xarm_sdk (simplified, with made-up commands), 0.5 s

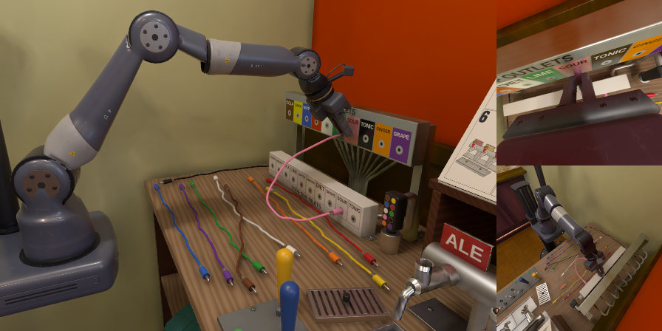R 770 -78 1121, 63 -1 -78, -1 -100 0, 13. Base. Camera 163 -813 1335, 39 86 -32, 91 -41 0
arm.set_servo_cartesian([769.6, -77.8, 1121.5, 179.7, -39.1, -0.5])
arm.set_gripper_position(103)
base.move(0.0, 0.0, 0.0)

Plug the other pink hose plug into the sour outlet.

arm.set_servo_cartesian([769.2, -76.7, 1122.8, 179.9, -38.6, -0.2])
arm.set_gripper_position(195)
base.move(-0.9, 0.0, 0.0)
